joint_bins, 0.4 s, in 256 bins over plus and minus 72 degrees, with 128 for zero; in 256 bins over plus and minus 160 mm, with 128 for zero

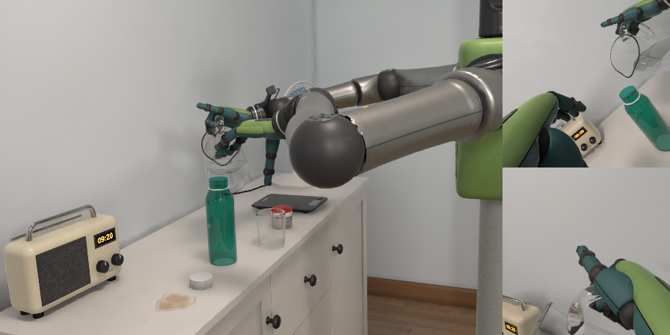R joints 86 38 -96 78 6 -2 125, 746 -70 302, 31 77 -56, 87 0 49, 0, tips 65 96 79, 22 39 62, 5 43 55, -12 42 52, -29 46 61. L joints 75 61 -78 135 26 -64 71, 522 152 276, 44 -11 -89, -86 22 -46, 96, tips 15 12 123, 21 -106 124, 4 -106 125, -13 -107 122, -28 -104 102. Camera 18 1201 499, 42 -89 -19, -91 -42 -5

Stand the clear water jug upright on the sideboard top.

126 123 130 125 124 127 123 0 128 128 128 128 128 128 128 128 128 128 128 128 128 128 127 128 128 128 128 128 128 128 255 128 128 128 128 128 128 128 128 128 128 128 128 128 128 128
